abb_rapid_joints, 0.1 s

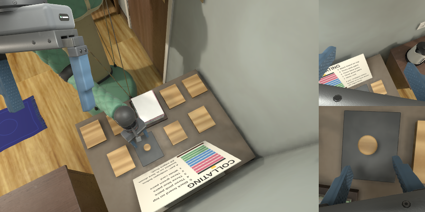R joints 8 -6 -9 107 -6 -92 3, 733 -115 877, 38 3 -92, 7 -100 0, 64. L joints 120 13 -90 96 80 -67 43, 761 -241 1590, 62 -38 -69, -67 -71 -21, 110. Torso joints 874. Base. Camera 946 -195 1859, -28 25 -93, 64 77 2
T_ROB_R: MoveAbsJ [8.0,-5.6,-8.8,106.5,-6.1,-92.1,2.9], vmax, fine, tool0;
T_ROB_R: g_MoveTo 63.6;
T_ROB_L: MoveAbsJ [119.8,13.2,-89.7,96.3,80.1,-66.7,42.8], vmax, fine, tool0;
T_ROB_L: g_MoveTo 110.0;
Set_torso [873.6];
Set_base [0.0,0.0,0.0];

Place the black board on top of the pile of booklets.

T_ROB_R: MoveAbsJ [8.5,-5.7,-8.7,105.3,-6.1,-91.5,3.0], vmax, fine, tool0;
T_ROB_L: MoveAbsJ [119.8,13.2,-89.7,96.4,80.1,-66.8,42.8], vmax, fine, tool0;
Set_base [-0.1,0.0,0.0];
